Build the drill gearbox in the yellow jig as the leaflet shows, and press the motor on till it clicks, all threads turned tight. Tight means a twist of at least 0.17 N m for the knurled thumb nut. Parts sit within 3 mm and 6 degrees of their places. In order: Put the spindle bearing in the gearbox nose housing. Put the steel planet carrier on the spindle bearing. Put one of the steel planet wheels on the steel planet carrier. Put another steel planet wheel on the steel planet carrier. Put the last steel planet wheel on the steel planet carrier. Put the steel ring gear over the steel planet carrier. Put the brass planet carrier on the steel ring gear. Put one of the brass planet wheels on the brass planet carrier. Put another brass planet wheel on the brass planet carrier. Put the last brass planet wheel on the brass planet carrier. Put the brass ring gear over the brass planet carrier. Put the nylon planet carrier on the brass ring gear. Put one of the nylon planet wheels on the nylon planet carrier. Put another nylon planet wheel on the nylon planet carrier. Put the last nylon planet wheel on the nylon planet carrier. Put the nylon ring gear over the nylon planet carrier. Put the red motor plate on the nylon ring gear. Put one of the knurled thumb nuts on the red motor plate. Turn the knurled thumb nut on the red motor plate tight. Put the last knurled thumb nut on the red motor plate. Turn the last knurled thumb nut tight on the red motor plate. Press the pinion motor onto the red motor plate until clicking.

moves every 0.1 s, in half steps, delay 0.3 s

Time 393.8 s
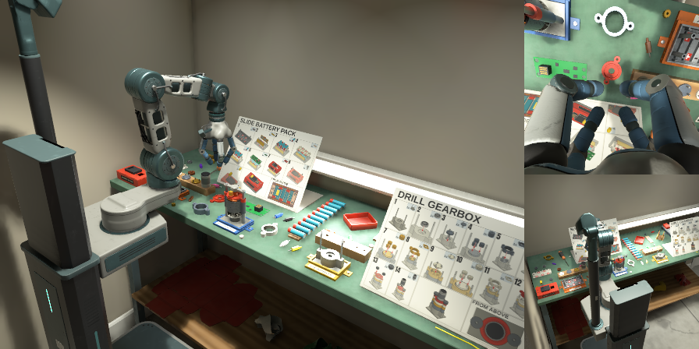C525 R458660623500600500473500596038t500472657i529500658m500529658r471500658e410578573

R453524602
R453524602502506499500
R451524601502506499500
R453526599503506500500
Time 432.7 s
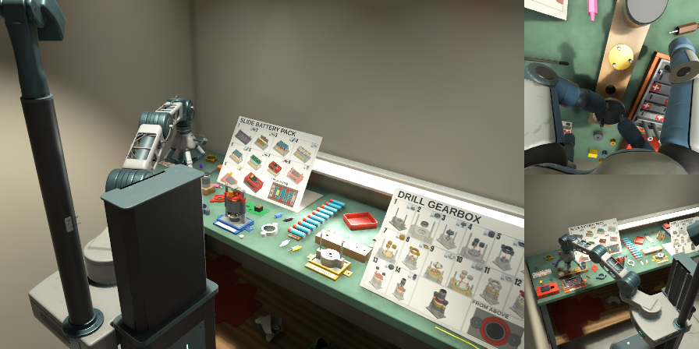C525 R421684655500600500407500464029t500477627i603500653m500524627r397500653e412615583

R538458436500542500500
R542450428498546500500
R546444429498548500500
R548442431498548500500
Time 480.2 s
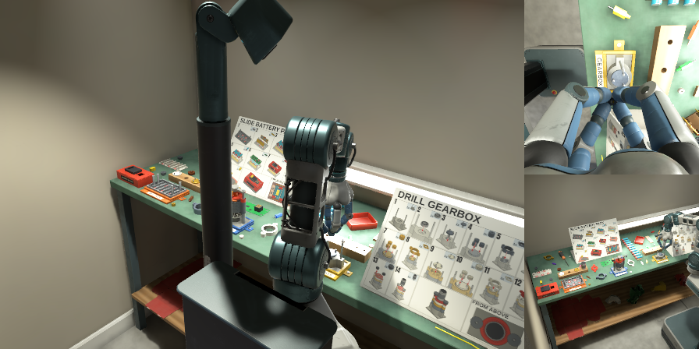C525 R550667510500600500600500510011t500486658i515500658m500516658r485500658e523578447

R502540500
R502532500
R500516500
hold
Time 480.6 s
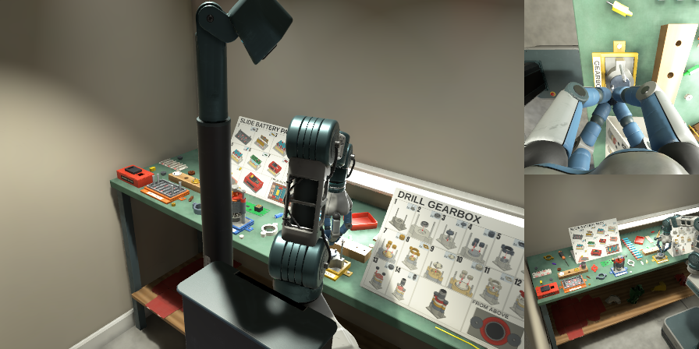C525 R550676510500600500600500510011t500486658i515500658m500516658r485500658e525579451

R500500500
hold
hold
hold
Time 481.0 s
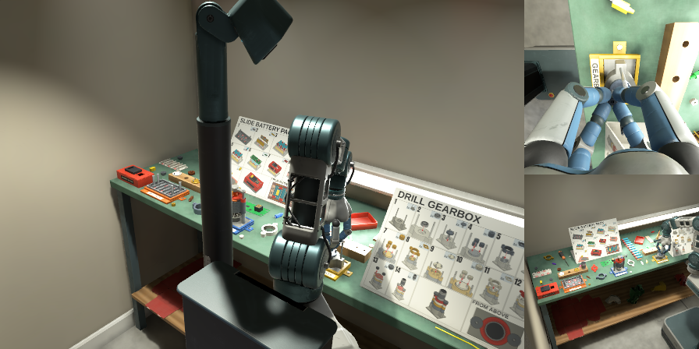C525 R550680510500600500600500510011t500486658i515500658m500516658r485500658e526579453

R500506498
R498514498
R498516498
R500512498
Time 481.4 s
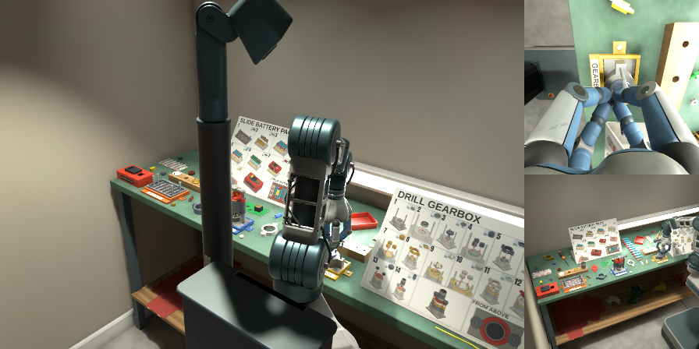C525 R550680510500600500600500510011t500486658i515500658m500516658r485500658e526579453

R500510500
R500510500
R500508500
R500506500
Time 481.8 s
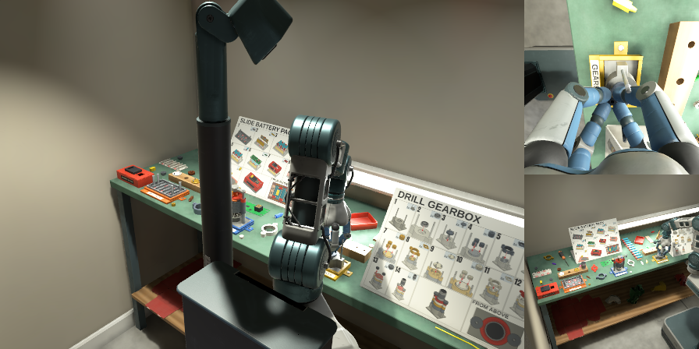C525 R550683510500600500600500510011t500486658i515500658m500516658r485500658e526579454

R500504500
R500504500
hold
hold
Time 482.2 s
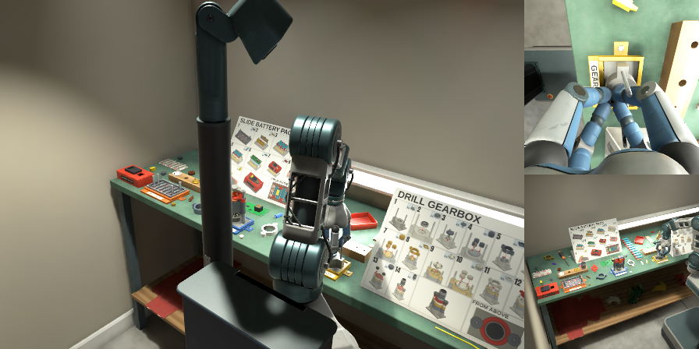C525 R550685510500600500600500510011t500486658i515500658m500516658r485500658e526579455

hold
Ri499500499m500499499r502500499
Rt500499500i499500500m500499500r499500500
Rt500498500i502500500m500502500r498500500
Rt500496500i504500500m500504500r496500500
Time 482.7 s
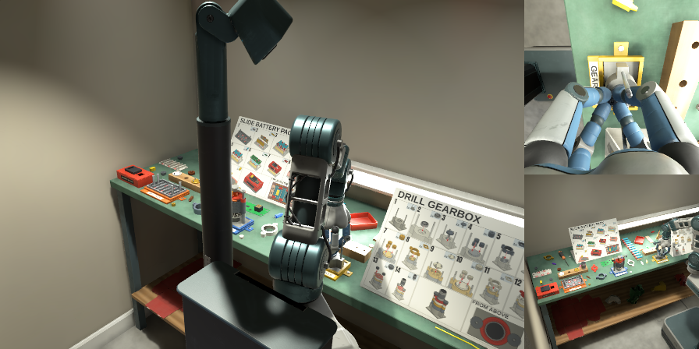C525 R550685510500600500600500510011t500486658i515500657m500516658r485500658e527580455

Rm500504500
Ri503500500
Rt500499500i503500500m500502500
Rm500502500
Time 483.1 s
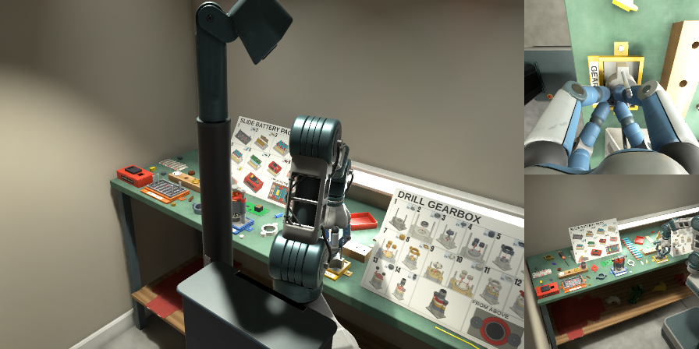C525 R550685510500600500600500510016t500483658i517500657m500518658r483500658e527580455

R500498500
R500492500i502500501
R502484500
R502476500
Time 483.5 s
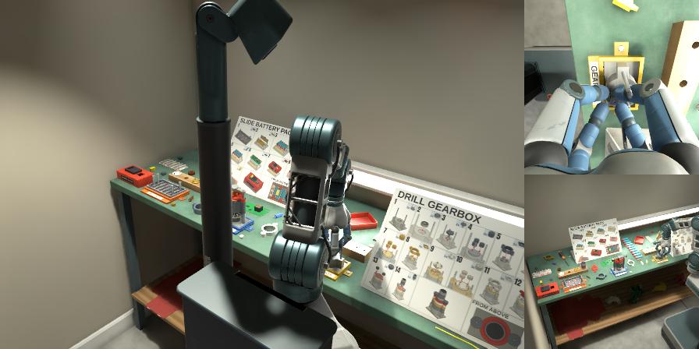C525 R550685510500600500600500510020t500482658i519500657m500520658r481500658e527580455

R500462498i498500500m500499500
R500444500m500498500
R500432500
R500428500
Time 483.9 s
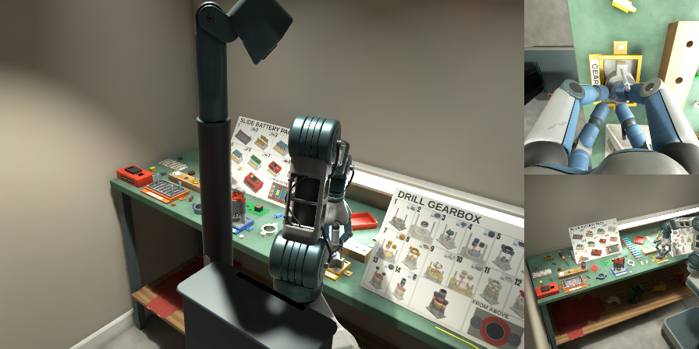C525 R550681510500600500600500510021t500482658i521500658m500521658r481500658e526579453

R500444498r500500499
R500472500m500499500
R500494500
hold
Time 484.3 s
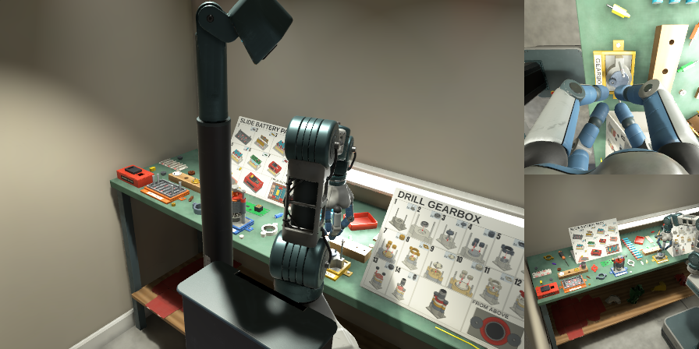C525 R550668510500600501600500509019t500482658i519500658m500519658r481500658e524578448

hold
R500500500
Rt500489503i515500505m500511503r486500505
Rt500465507i546500507m500535507r457500508
Rt500444504i585500493m500559504r418500495
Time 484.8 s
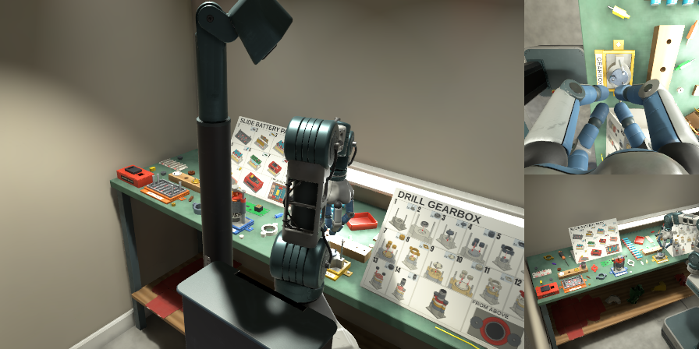C525 R550666510500600500600500510018t500482658i519500658m500519658r481500657e523578446

Rt500443497i585500480m500562497r419500484
Rt500459493i557500478m500545493r437500475
Rt500479494i526500484r467500480
Ri511500492r485500488
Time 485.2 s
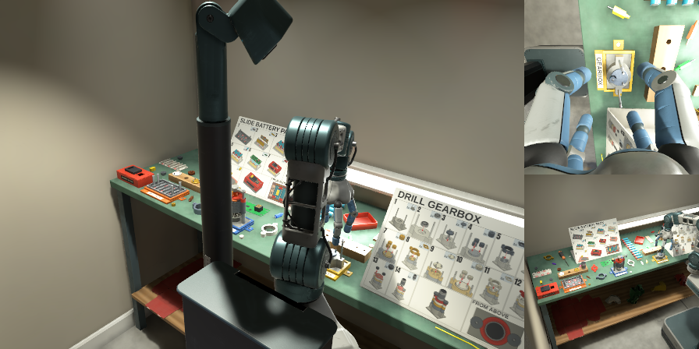C525 R550666510500600500600500510104t500437665i578500663m500560665r425500664e523578447

Ri509500493r493500494
R500498500t500505500m500495499r496500496
R498492496500494500500t500512500m500488499
R497486492500488500500t500511500r499500499
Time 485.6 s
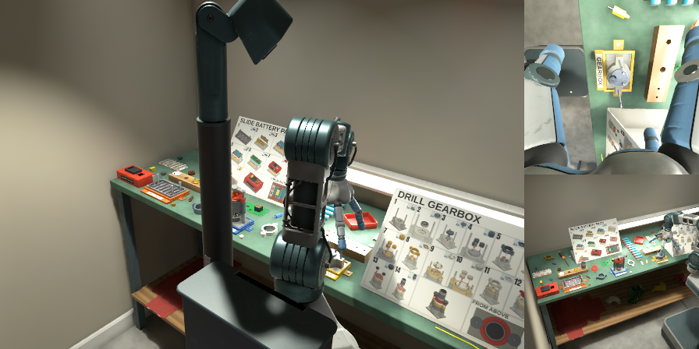C525 R550666510500600500600500510160t500407658i619500642m500593658r379500641e523578447

R495478487500482500500t500511499m500490499
R494472483500476500500t500511500m500489500e486498479
R490466481500472500500t500511500m500488500
R490464479500472500500t500512500m500488500
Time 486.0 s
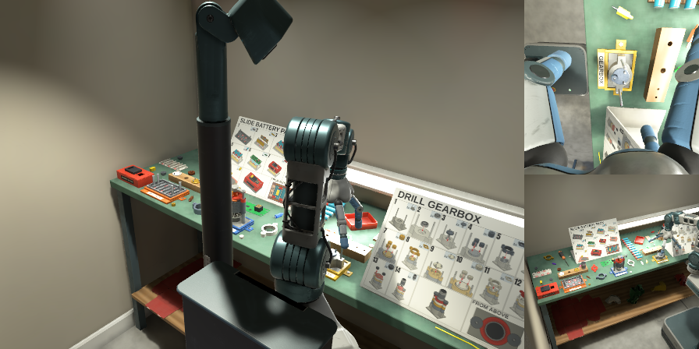C525 R550664509500600500599500515145t500419658i624500638m500582658r376500638e523578445

R492468481500474500500t500511500m500488500
R493474485500478500500t500511500m500488500
R493480489500484500500t500512500m500488500
R497486494500488500500t500512500m500488500
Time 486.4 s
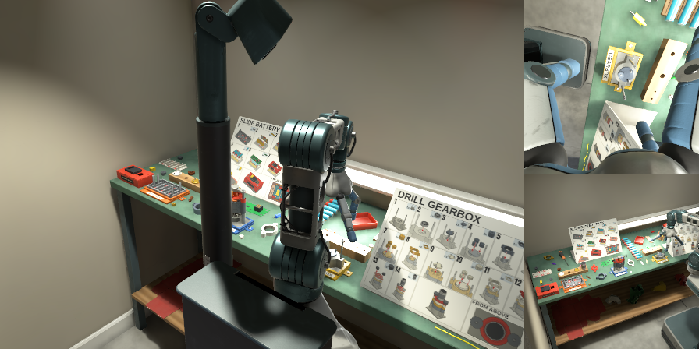C525 R548657505500600501594500534117t500433658i624500638m500569657r376500638e520577440

Rt500512500m500488500
R500498500t500512490m500488497
Rt500512481m500488488
Rt500513472m500489481
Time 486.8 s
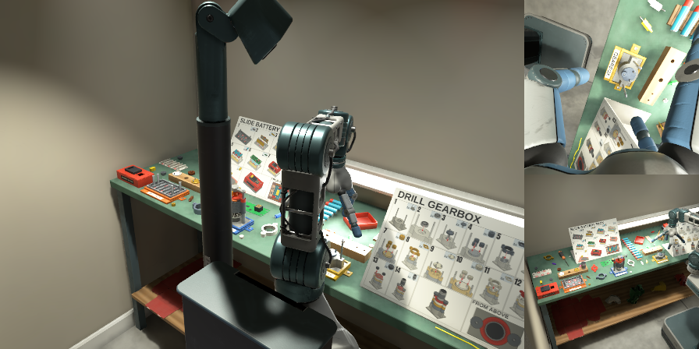C525 R547653503500600501589499545088t500448658i624500638m500555658r376500638e519577436

Rt500512480m500487474
Rt500511489m500488480
Rt500510497m500489488 B505500500
Rt500506499m500491495 B518500500
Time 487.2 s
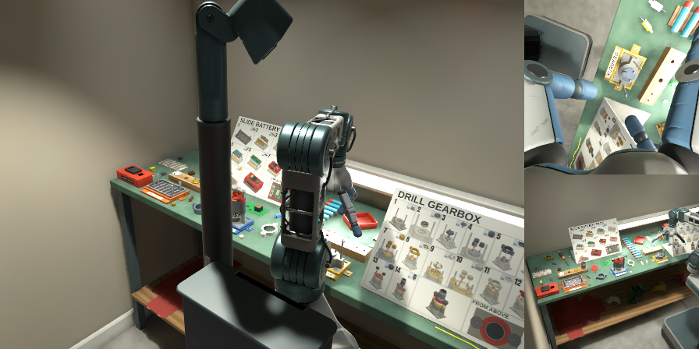C525 R547653503500600501589500545055t500465634i624500638m500539644r376500638e519577436

Rt500505499 B534500500
R506502505498500502500m500494499 B544500501
Rt500501499i499500500m500499499r501500501 B546500501
Rt500501500i499500501r502500502 B539500501
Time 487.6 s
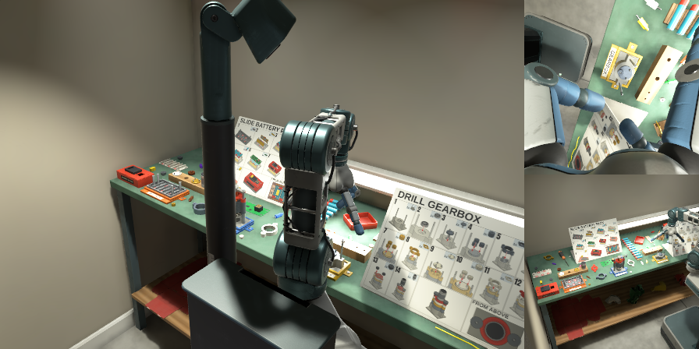C525 R550652506500600501589499545031t500476628i624500638m500526628r376500638e521577439

Rm500499500r501500501 B524500501
Ri499500501m500499500r501500501
Ri498500502r502500501
Ri501500499m500499500r499500499
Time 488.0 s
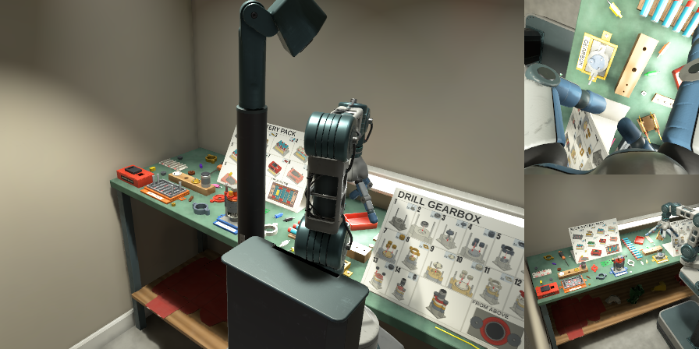C525 R562653521499600500589501545026t500478627i623500639m500524627r377500639e534577454

hold
hold
hold
hold
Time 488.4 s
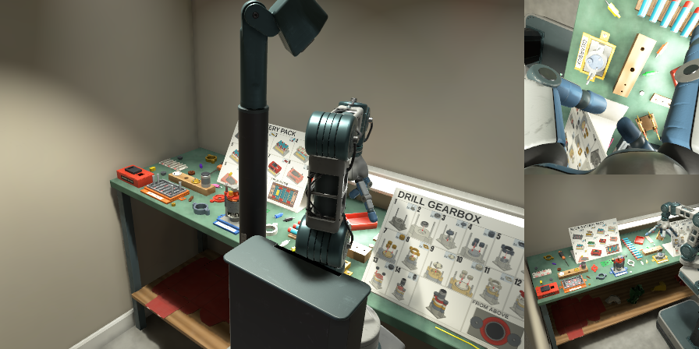C525 R562653521500600500589500545025t500479627i623500639m500522627r378500639e535577455

hold
R514490501500496500500
R530478503500490500500
R544462506500484500500
R547448509500480500500
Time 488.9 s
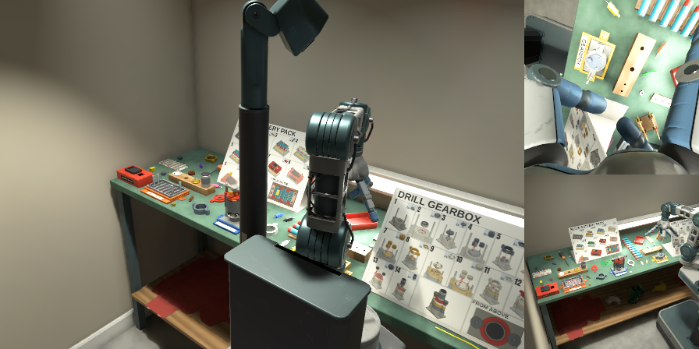C525 R562653521500600500589500545024t500479627i624500639m500522627r376500638e535577455

R547438511500474500500
R543434512500470500500
R539442512500470500500
R529460511500476500500e537502514
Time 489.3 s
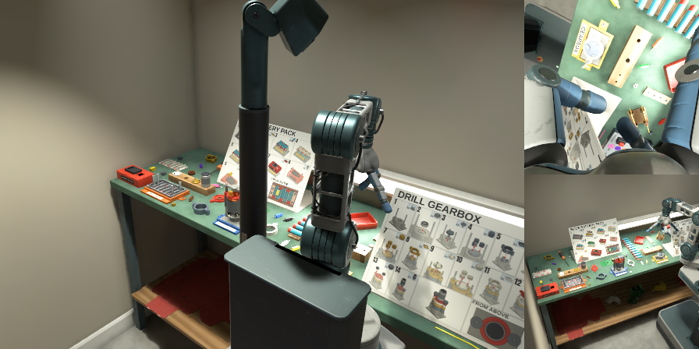C525 R570645523500600500584500554024t500479627i624500639m500522627r376500638e539577457

R519474508500480500500e534500505
R516480506500482502500
R514482505500482502500
R516480506500482500500
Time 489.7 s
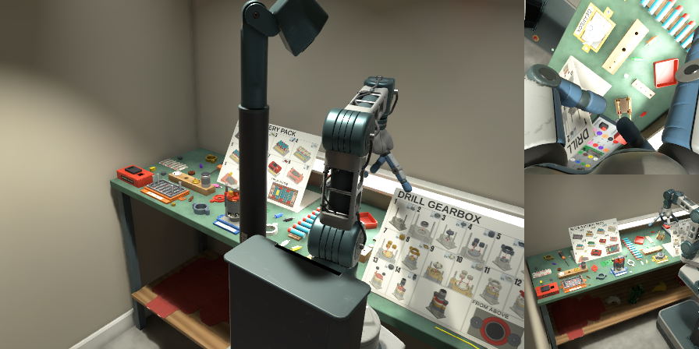C525 R577634525500600500573500568024t500479627i624500638m500522627r376500638e546577461

R520482506500480500500
R523484506500478500500
R543498512500458500500
R567518517500436500500
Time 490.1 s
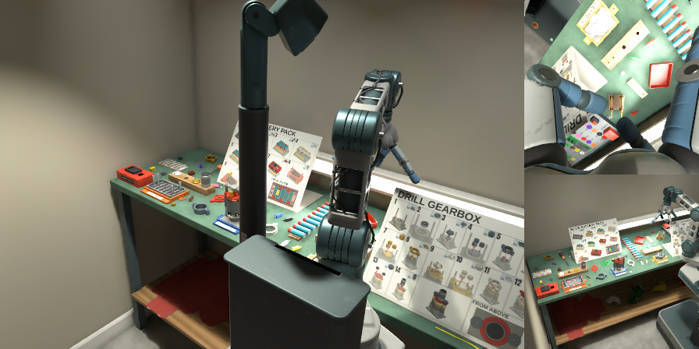C525 R581629526500600500562500579024t500479627i624500638m500522627r376500638e550577462

R579544516500430500500
R575566511502436500500
R568578507502446500500
R564584502502454500500
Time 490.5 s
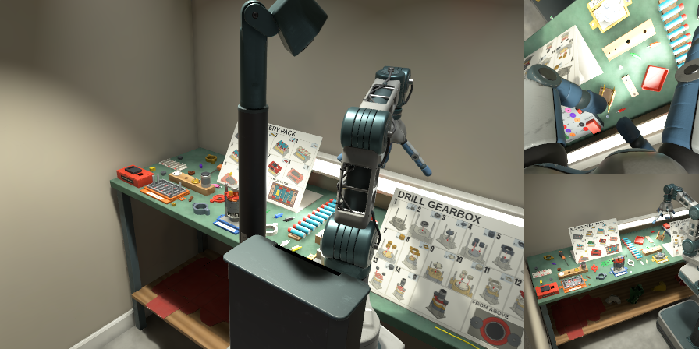C525 R590629529500600500535500594024t500479627i624500638m500522627r376500638e557578466

R562586502500460498500
R558588500500464498500
R557588498500466498500
R555588497502468498500
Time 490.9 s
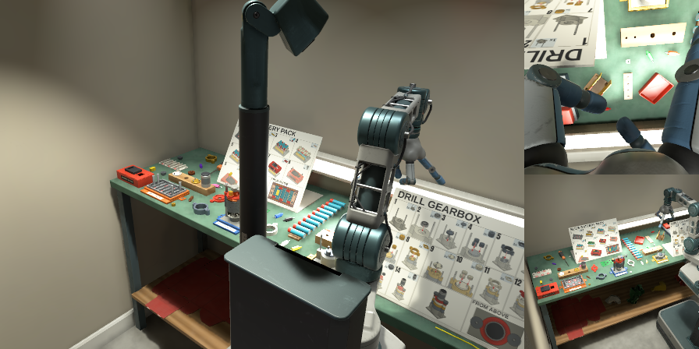C525 R604644530499600500494500600024t500479627i624500638m500522627r376500638e567579469

R553586497502470498500
R549584497502472498500
R543572496500478498500
R534560497500482500500
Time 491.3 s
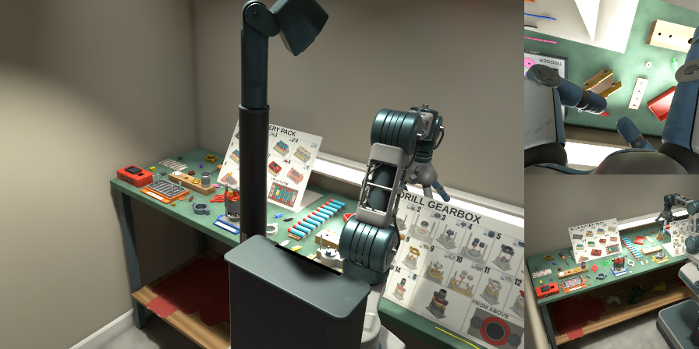C525 R616663530500600500469500595024t500479627i624500638m500522627r376500638e576581473

R524544498500488500500
R518532498502492498500
R510516499502494498500
hold
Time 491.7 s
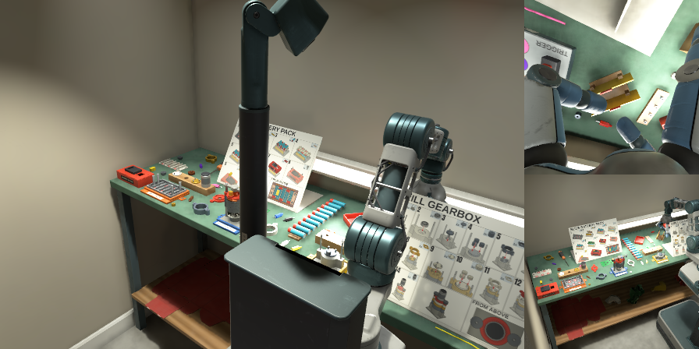C525 R625678530500600500453500588024t500479627i624500638m500522627r376500638e585585478

R500500500500500500500
hold
hold
R509500495493492505500
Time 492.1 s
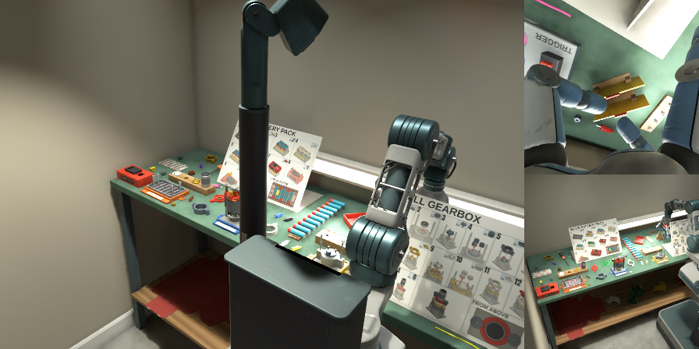C525 R628683530500600500449500586024t500479627i624500638m500522627r376500638e587586479

R519502490485484513500
R531504489474478524500
R535504487467476533500
R533502489469476531500
R531502489477476526500
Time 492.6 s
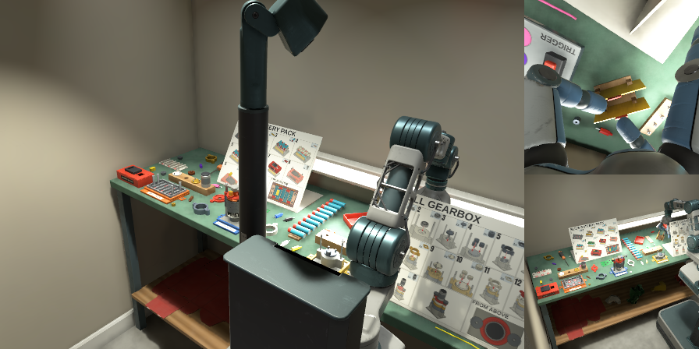C525 R630683528496600495444502583024t500479627i624500638m500522627r376500638e590588481

R525502488486478521500
R526504484494480516500
R524502484501482510500
R515498491
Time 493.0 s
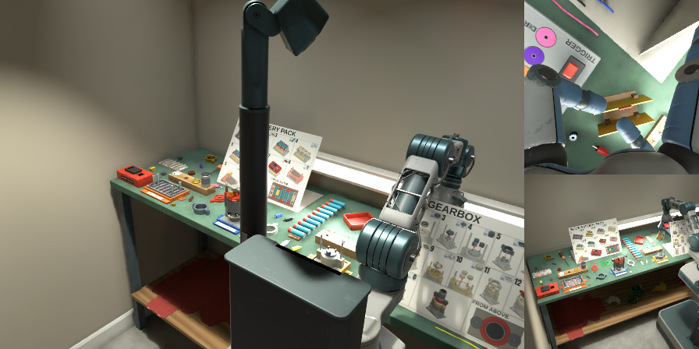C525 R636683526479594473430505571024t500479627i624500638m500522627r376500638e605603490

hold
R500500502500498500500
hold
hold
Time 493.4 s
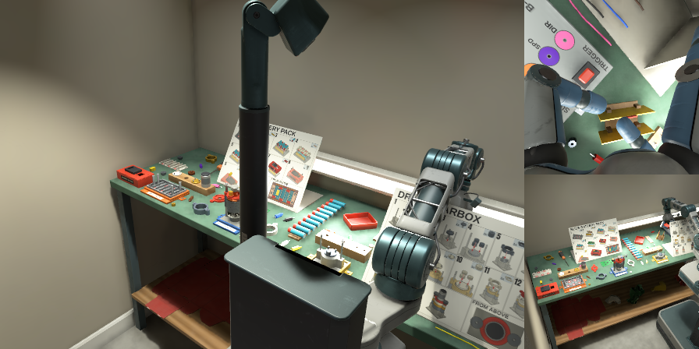C525 R640683523475591468422500562024t500479627i624500638m500522627r376500638e613610488

R502506500
R502512500
R502518500
R500522500
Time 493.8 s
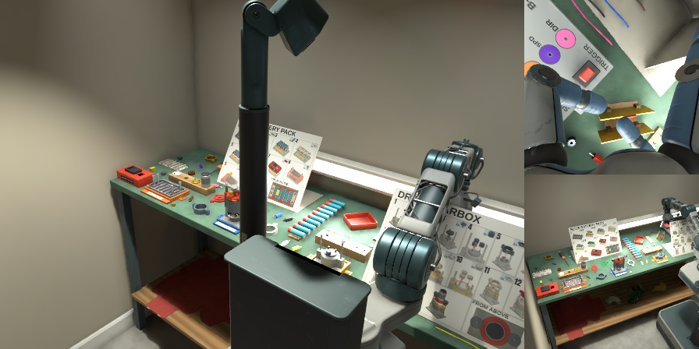C525 R640683523475591468421500561024t500479627i624500638m500522627r376500638e613611488

R500522500
R500522500
R500518500
R498512500
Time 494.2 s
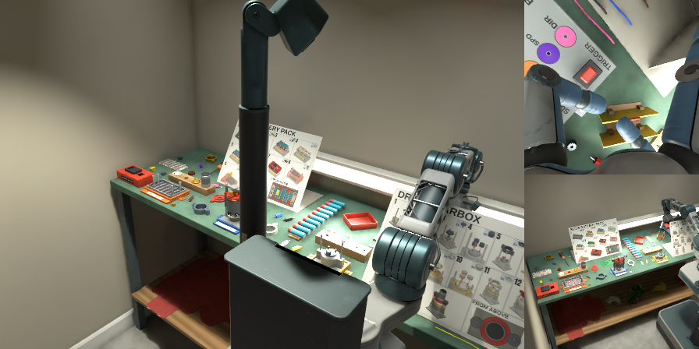C525 R641686523475591468421500561024t500479627i624500638m500522627r376500638e614612488

R494504501
R490500503
R483500504
R479500506
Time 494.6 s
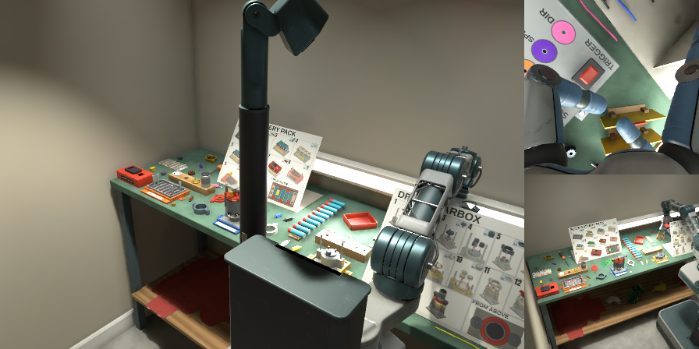C525 R640690523475591468421500561024t500479627i624500638m500522627r376500638e613613489

R475500506
R475500506
R475500506
R477500506
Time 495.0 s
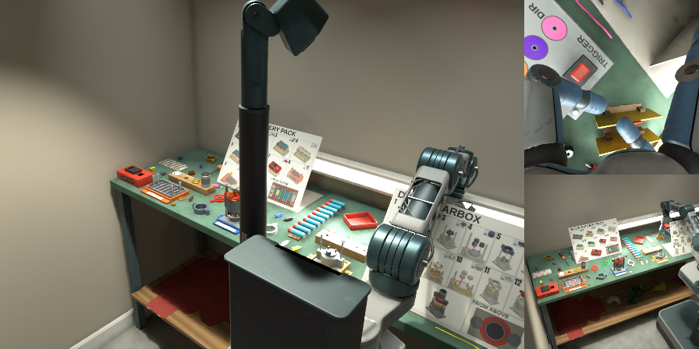C525 R637690524475591468421500561024t500479627i624500638m500522627r376500638e611610491

R477498506
R477498506
hold
hold
